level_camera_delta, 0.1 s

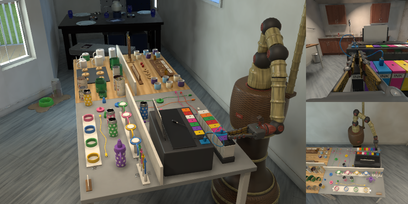R 416 939 1373, -97 3 -24, -24 -1 97, 11. Base. Camera 1102, -1 47 89, 100 1 0

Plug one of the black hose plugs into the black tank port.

R500506500500500500489 B500500500
